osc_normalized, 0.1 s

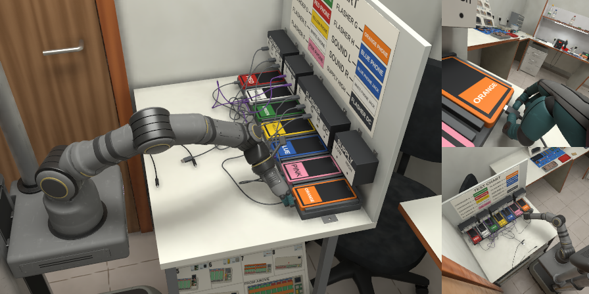R 617 -56 824, 44 -2 -90, 1 -100 3, 2, tips 15 28 90, 16 48 92, 5 38 53. Base. Camera 256 -861 1760, 16 74 -65, 98 -22 -1

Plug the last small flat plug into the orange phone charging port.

[0.001, 0.001, 0.002, 0.000, 0.000, 0.000, 1.00, 0.003, 0.006, -0.003, 0.003, -0.006, -0.006, 0.000, 0.000, 0.000, 0.000, 0.000, 0.000]
